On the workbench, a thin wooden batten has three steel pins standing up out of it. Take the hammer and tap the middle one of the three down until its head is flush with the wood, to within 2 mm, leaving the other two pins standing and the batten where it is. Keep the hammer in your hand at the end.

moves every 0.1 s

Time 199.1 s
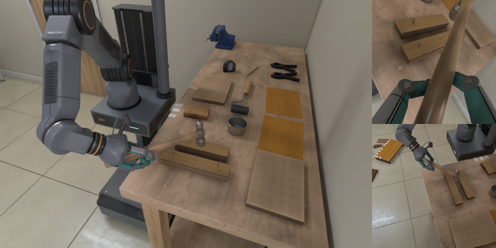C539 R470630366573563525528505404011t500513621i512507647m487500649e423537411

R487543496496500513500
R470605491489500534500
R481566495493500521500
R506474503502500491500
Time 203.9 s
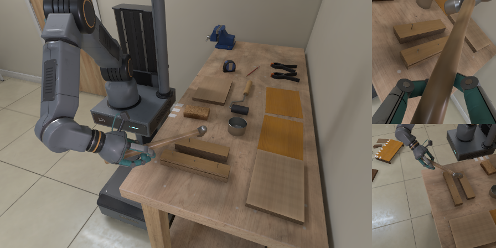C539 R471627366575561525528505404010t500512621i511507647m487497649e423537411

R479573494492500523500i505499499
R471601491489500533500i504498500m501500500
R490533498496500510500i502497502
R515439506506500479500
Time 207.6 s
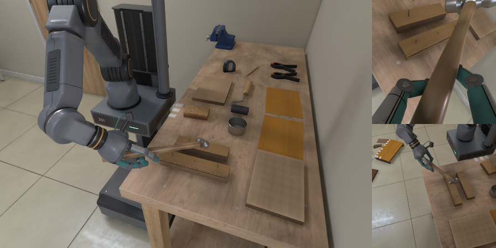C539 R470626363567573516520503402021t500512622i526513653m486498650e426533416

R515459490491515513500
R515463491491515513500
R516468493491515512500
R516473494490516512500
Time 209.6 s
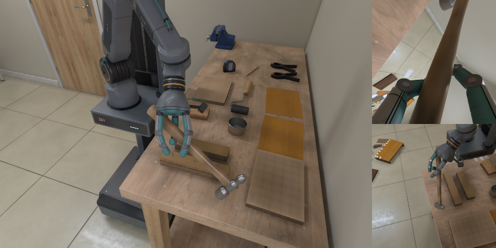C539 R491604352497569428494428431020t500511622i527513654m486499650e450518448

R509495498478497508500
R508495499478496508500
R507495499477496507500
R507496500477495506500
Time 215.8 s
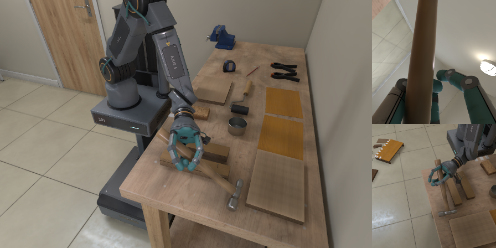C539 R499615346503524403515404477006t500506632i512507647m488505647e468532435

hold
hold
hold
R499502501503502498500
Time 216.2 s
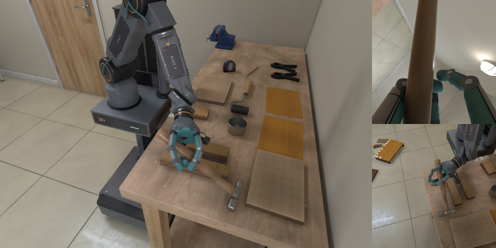C539 R499615346503524403515404477006t500507632i512507647m488505647e468532435

R500507501507504498500
R500510501510506498500
R500512501512507498500
R500512501512507498500
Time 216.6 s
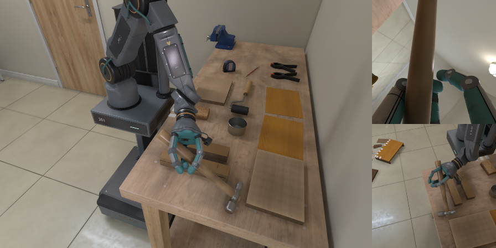C539 R499619346498532405514406468006t500507632i512507647m488505647e469532435

R499510500512507498500
R494499495514507495500
R489486490517507492500m501505500
R486477488519506490500m502507500
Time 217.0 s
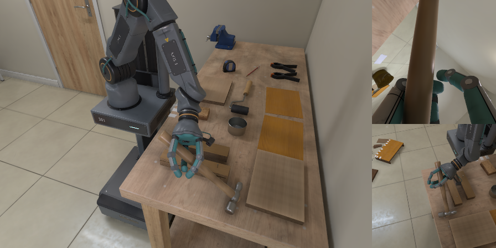C539 R497620345491545411508412454007t500508631i512507647m488505647e467531436

R487475489521504490500m502508500
R490476491521502491500m501505499
R492478493522500492500m500500499
R493480495522499492500m498494500
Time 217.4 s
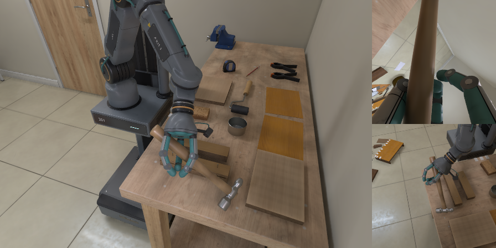C539 R494615342492562422500422437008t500506632i512507647m490513646e458525438

R493482497522499491500
R494483500522500491500
R494485503522501490500
R495487506522502490500
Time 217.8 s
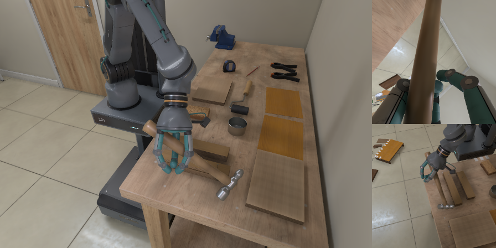C539 R491610341496579439495439421007t500507632i512507647m488507647e453524437

R495488507522502489500
R496489509522502488500
R496489510522502488500m501501501
R495489510521501487500
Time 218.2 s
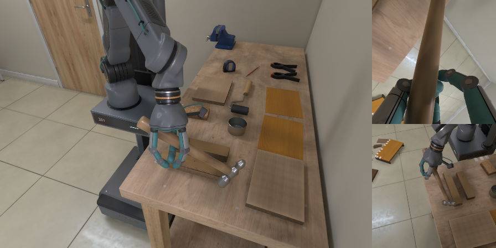C539 R490607344504592461487462408007t500507632i512507647m488507647e450525434

R493490510521499486500
R490491508518496485500m501500500
R486493507516492484500
R483495506512488484500
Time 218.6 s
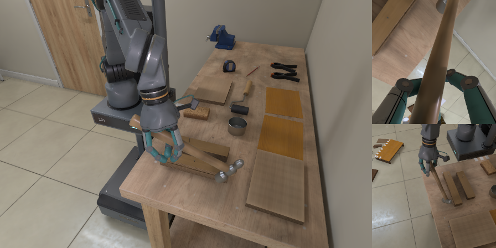C539 R488605347517597481486484402007t500507632i512507647m489507647e446526429

R480498505510485484500
R480500505508483484500m499499499
R478503506507482484500m498499498
R477506507506482484500m497498498
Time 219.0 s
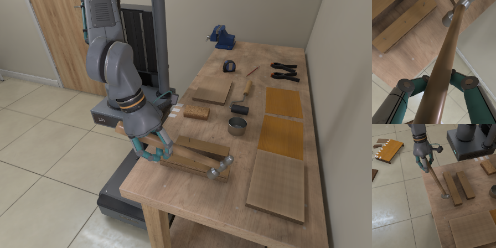C539 R483605349532595494499494400006t500507633i511507647m489507647e439527425

R476510510506483483500i501499499
R475515514505484482500i501498498m498500500
R474520517505486481500m500502501
R473524521505488480500
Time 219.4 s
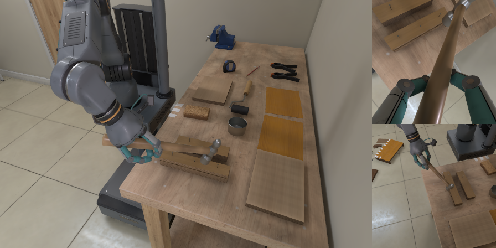C539 R476610353549587508518499402008t500507633i512507646m486506646e433529421

R473529524506489479500
R473534528506491478500
R475535528506492478500
R482525522505495483500
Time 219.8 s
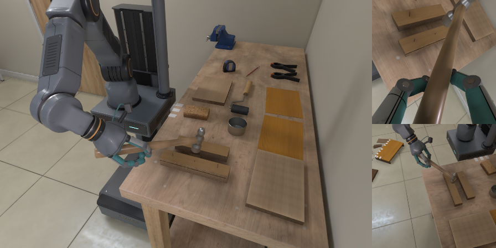C539 R468620361565574519529500404008t500506633i512507645m487507646e425532416

R490513513
hold
hold
hold
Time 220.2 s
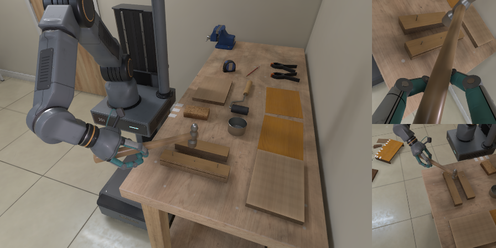C539 R466624364570568522531499405007t500506634i512507645m487507646e423534414

hold
hold
R499498501
R499499502
hold
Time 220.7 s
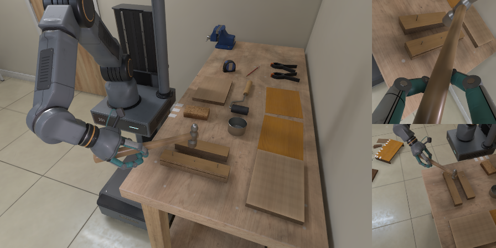C539 R466624365570568522531500405007t500505635i512507645m487507646e423534414

hold
hold
hold
Ri499499502m503499501
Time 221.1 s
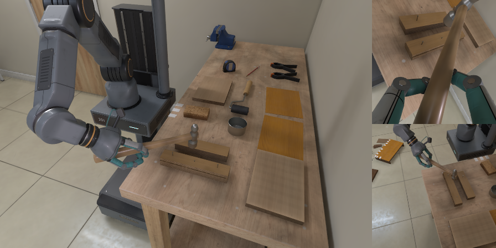C539 R466624365570568522531500405006t500503636i512508646m487507646e423534414

Ri498498502m504498501
R503494501500500494500i496495502m505498501
R510488502497501485500i496493500m504498500
R517482502494502477500i496491498m503499499
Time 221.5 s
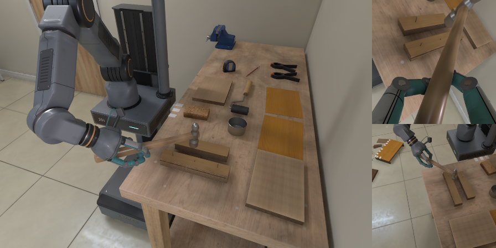C539 R466624365571567522531499405004t500502637i512509649m489506648e423534414

R520479503492504472500i497490495m501499497
R518481502493504475500
R511486501
R498521498495501500500
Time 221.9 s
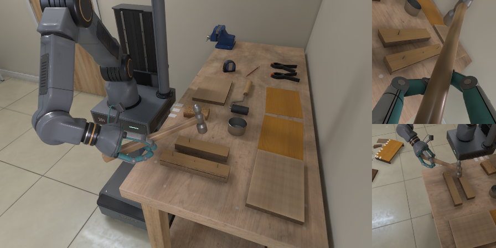C539 R473618365586549515526484405002t500502636i511506647m489506646e421534414

R481577494491500523500
R470611492488499536500
R482553496494500517500
R500463502504500488500
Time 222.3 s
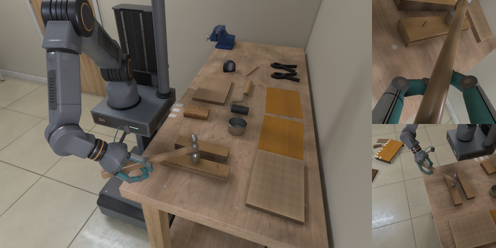C539 R467642363572568510530481407003t500504635i511503646m489506646e423539408

R508435504507501479500i501505500m499501500
R505464503504500488500i502511501m499501501
R500501502500500499500i503512501m498502502
R498512500i502506501
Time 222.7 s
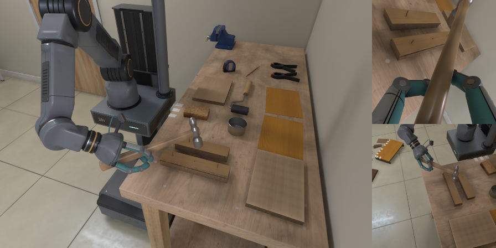C539 R469629364581558512527481406008t500505634i512511647m487508647e421537411

Ri500498500m500500501
Ri499494500m501498500
R499498501501500499500
hold
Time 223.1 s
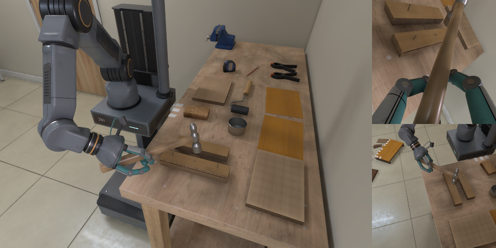C539 R469631364580560511528480406008t500507633i512509647m487507648e421537411

hold
hold
R504485503509499496500
R509471505517499493500
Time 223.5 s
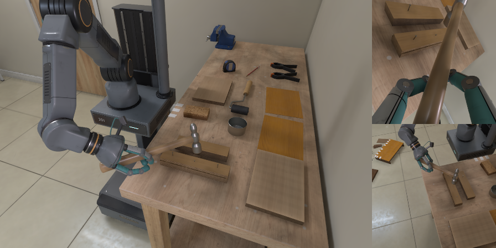C539 R469631364579560511528481406007t500507633i512508647m488507648e421537411

R513460506524499491500
R514458506526499491500
R510468504520499493500
R503490502511500498500
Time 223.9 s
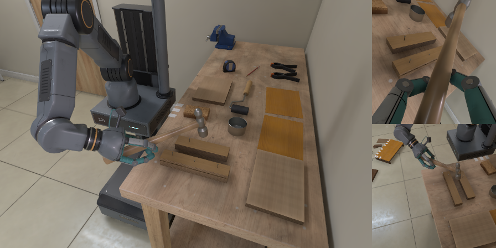C539 R473620366583550525528501404008t500507633i512508647m488507648e422538410

R486547497499500516500
R471605492490500535500
R472583492491500528500i500498500m501500499
R488500497500500499500i500497499m501500497
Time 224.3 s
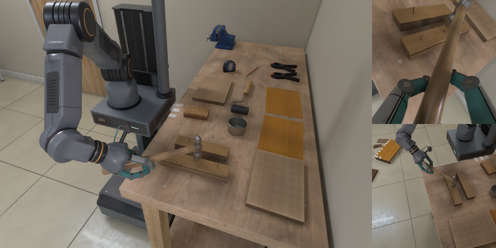C539 R468640364569568524527507404008t500508632i512508647m488507648e424542406

R502439502505500480500i500496499
R506452504504500484500i500494498m500500499
R505490503501500496500m499500501
R503512501499500502500m498500503
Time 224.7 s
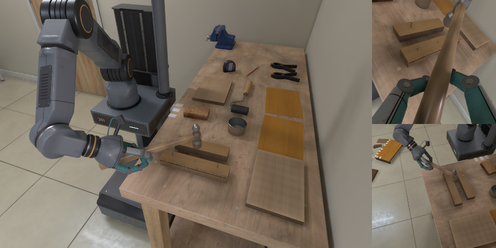C539 R469629364576559526527507404006t500507633i512506646m489507646e422540408

hold
hold
hold
hold
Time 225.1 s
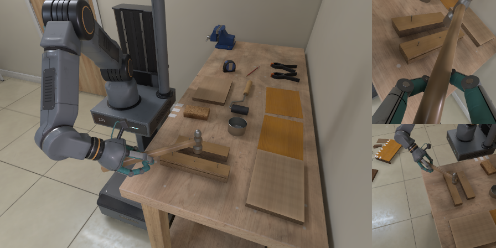C539 R469632364575562525527506404007t500506633i512506646m487507648e423540407

R507471504496500487500
R513449506493501477500
R513448506492501476500
R505475503494501487500
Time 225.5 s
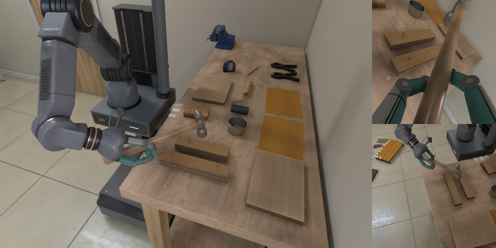C539 R473619365585549521527495404007t500506634i512506646m487507648e422537411

R489539497492500510500
R474601492488500533500
R474588493491500529500
R491506498500500501500
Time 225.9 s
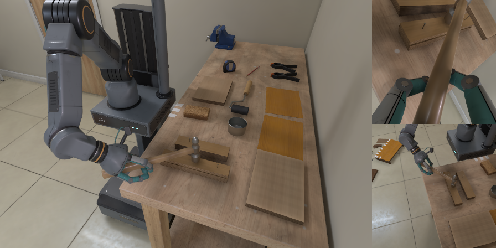C539 R467642363570569515529492404007t500507632i512504646m487507648e423540408

R509421504509500473500i500502501m502500498
R518407507510500469500m503500496
R516443507506500481500i500504502m503500496
R499525501498500507500i500501501m502500497
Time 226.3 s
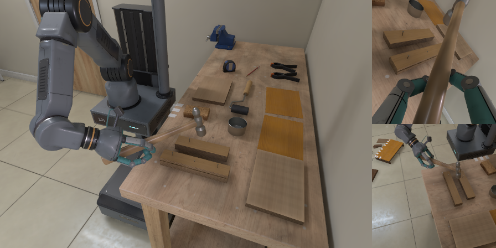C539 R472620365584550520527493404006t500507632i512508647m490507644e421536411

R480596494490500531500m500500499
R477587493i500499499m498499502
R491504498499500501500
R509420504508500473500m499500503
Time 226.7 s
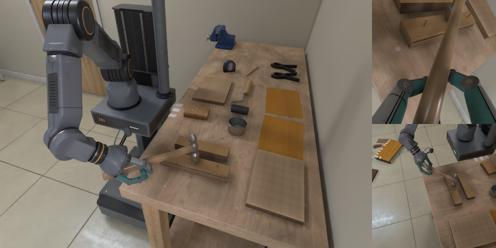C539 R468639363573566517528492404006t500506633i511507646m488507646e423541407

R517406507510500469500m500500503
R516442506506500480500
R499524501498500507500m501500501
R480595495490500531500m502500498
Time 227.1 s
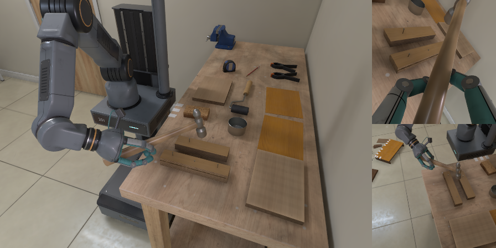C539 R471626365581555519527493404007t500507632i512507646m488507649e421537411

R476586494491500528500m502500496
R491504498500500501500m500500497
R504438502506500479500m498500500
R508446503505501482500m497500502
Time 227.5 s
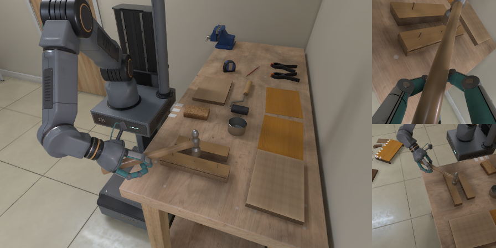C539 R468631364578560518528492404007t500507633i512507646m488507646e422539408

R504483502502501494500m496500503
R501508501500500502500m498499502
R500509501m500499501
Rm503499499
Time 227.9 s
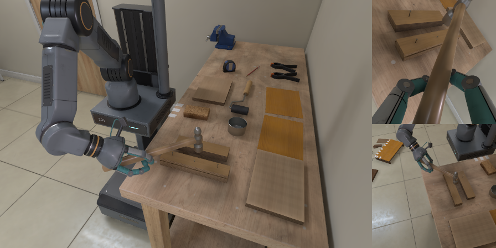C539 R469631364578561518528493404008t500507633i512507646m486507648e422538409

Rm505499497
Rm507500496
R499496501500500497500m506501496
R504477502500501490500
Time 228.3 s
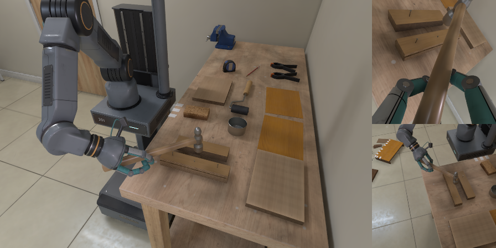C539 R469631364578561518528492404005t500507633i512507646m491507645e422538409

R510454504499502481500
R511451504499502480500
R506468503
R491527498496500506500
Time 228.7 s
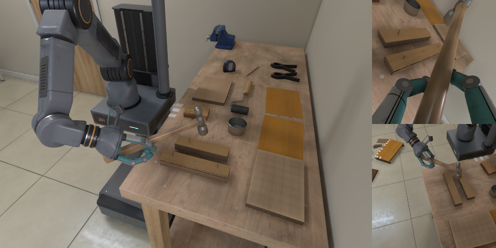C539 R473619365586548515524487404006t500507633i512507646m491507645e421535413

R476590493490500529500
R473600493489500533500
R493525499497500508500
R515434506507500477500m496500502
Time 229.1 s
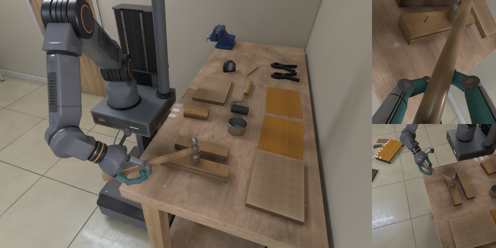C539 R467640363574567511528485405006t500508631i512507646m492508645e422540408

R521406508510500470500m495499503
R515431506507500478500m493498504
R496509500499500503500m494498504
R478584493491500528500m497498502
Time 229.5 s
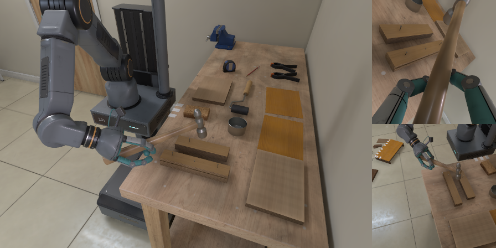C539 R472621365585551515525486404010t500508632i512507646m484506649e421535413

R474598492490500532500m502499499
R492523498498500507500m507500496
R515433506507500477500m508503495
R521405509510500468500m508505495
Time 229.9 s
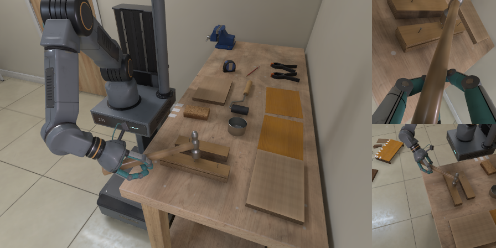C539 R470632364579560513527486405005t500506633i512507646m490507646e422538409

R516430506m506504495
R495508500500500502500m503502497
R477583493491500527500m500498500
R474598493490500532500m498495503
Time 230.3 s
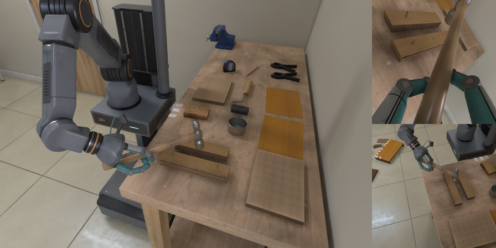C539 R469635364577563512527486405007t500508632i512507646m490509644e421537411

R493523498497500507500m499490502
R515432506507500477500
R521404508510500468500m499502501
R515430506m499508500
